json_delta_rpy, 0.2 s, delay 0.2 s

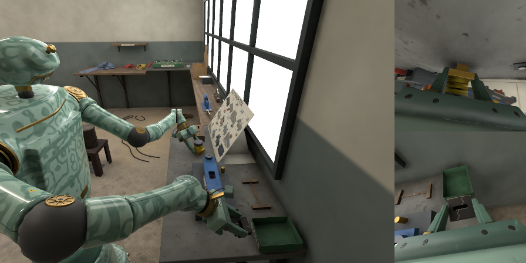R 701 -220 87, 76 2 -65, 2 -100 1, 54. L 609 303 25, 49 -52 -70, 72 69 0, 50. Base. Camera 545 -629 615, 6 88 -46, 100 -7 0

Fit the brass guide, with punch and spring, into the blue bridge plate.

{"right": {"grip": 0.40}, "left": {"rotation": {"roll": 0.0, "pitch": 0.0, "yaw": 0.2}, "grip": 0.36}}
